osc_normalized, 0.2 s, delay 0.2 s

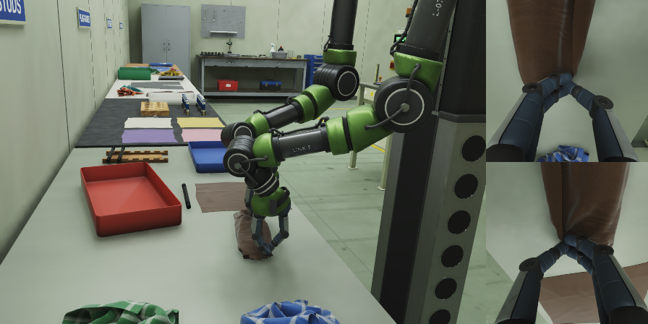R 314 -121 838, 0 0 -100, 99 -14 0, 0, tips 0 -6 146, 12 5 147, -12 5 147. L 342 67 838, 0 0 -100, -99 14 0, 0, tips 0 2 145, 12 -1 146, -12 -2 146. Base. Camera 609 937 1316, -21 -93 -29, -98 21 4

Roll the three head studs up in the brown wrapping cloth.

[0.011, 0.000, 0.065, -0.001, -0.056, 0.000, 0.99, 0.000, 0.000, 0.000, 0.000, 0.000, 0.000, 0.000, 0.000, 0.000, 0.011, -0.001, 0.058, -0.003, -0.049, 0.001, 1.00, 0.000, 0.000, 0.000, 0.000, 0.000, 0.000, 0.000, 0.000, 0.000, 0.000, 0.000, 0.000]
